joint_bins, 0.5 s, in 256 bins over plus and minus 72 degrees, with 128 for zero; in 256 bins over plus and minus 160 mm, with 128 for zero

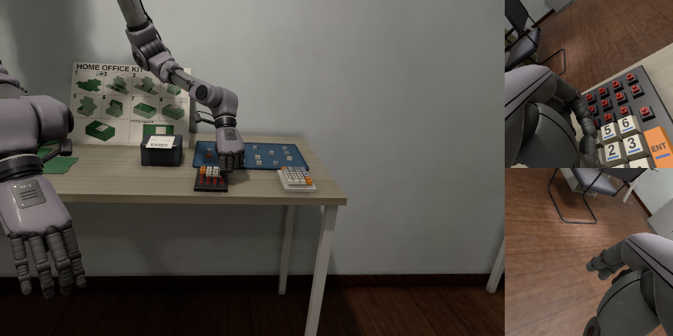R joints 22 -13 63 -16 -49 8, 611 -158 93, 0 0 -100, 100 0 0, 96, tips 15 -12 123, 26 105 124, 5 106 125, -16 106 122, -40 102 103. L joints -13 26 92 48 -48 -38, 382 376 23, 0 0 -100, -88 48 0, 0, tips 16 -39 107, 21 -50 109, 5 -43 74, -11 -40 66, -27 -38 59. Torso joints 613. Base. Camera 1139 -298 460, -64 67 -38, 70 71 6

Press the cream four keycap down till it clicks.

128 128 128 128 128 128 255 128 128 128 128 128 128 128 128 128 128 128 128 128 128 128 129 127 126 128 129 126 0 128 129 128 129 126 128 128 128 128 128 128 128 128 128 128 127 128 128 128
